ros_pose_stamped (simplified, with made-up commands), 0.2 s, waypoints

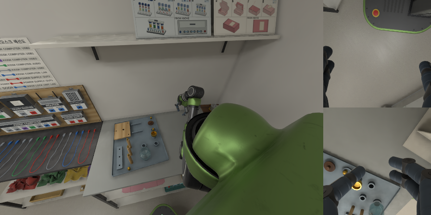R 396 -614 1046, 5 -7 -100, -100 -1 -5, 36, tips 0 -27 146, 12 26 147, -12 26 147. L 74 220 742, 12 0 -99, -99 0 -12, 126, tips 0 75 145, 12 -74 147, -12 -74 147. Base. Head -47 41. Camera 89 -63 1616, 52 -55 -65, -73 -68 0
right_pose: {position: {x: 0.3963, y: -0.6144, z: 1.0464}, orientation: {x: 0.709, y: -0.704, z: 0.045, w: 0.008}}
right_gripper: {position: 0.0357}
right_thumb: {thumb_x: 0.0000, thumb_y: -0.0270, thumb_z: 0.1459}
right_index: {index_x: 0.0115, index_y: 0.0258, index_z: 0.1467}
right_middle: {middle_x: -0.0115, middle_y: 0.0258, middle_z: 0.1466}
left_pose: {position: {x: 0.0737, y: 0.2201, z: 0.7424}, orientation: {x: -0.704, y: 0.707, z: -0.043, w: 0.045}}
left_gripper: {position: 0.1261}
left_thumb: {thumb_x: 0.0000, thumb_y: 0.0752, thumb_z: 0.1454}
left_index: {index_x: 0.0115, index_y: -0.0741, index_z: 0.1465}
left_middle: {middle_x: -0.0115, middle_y: -0.0741, middle_z: 0.1465}
base: {forward: 0.0000, left: 0.0000, turn_left: 0.000}
head: {pan: -0.817, tilt: 0.710}

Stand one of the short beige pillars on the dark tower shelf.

right_pose: {position: {x: 0.4498, y: -0.5130, z: 1.0307}, orientation: {x: 0.733, y: -0.679, z: 0.049, w: 0.002}}
right_gripper: {position: 0.0355}
right_thumb: {thumb_x: 0.0000, thumb_y: -0.0271, thumb_z: 0.1458}
right_index: {index_x: 0.0115, index_y: 0.0263, index_z: 0.1469}
right_middle: {middle_x: -0.0115, middle_y: 0.0263, middle_z: 0.1467}
left_pose: {position: {x: 0.0738, y: 0.2200, z: 0.7424}, orientation: {x: -0.704, y: 0.707, z: -0.044, w: 0.047}}
base: {forward: -0.0001, left: 0.0005, turn_left: 0.001}
head: {pan: -0.807, tilt: 0.710}
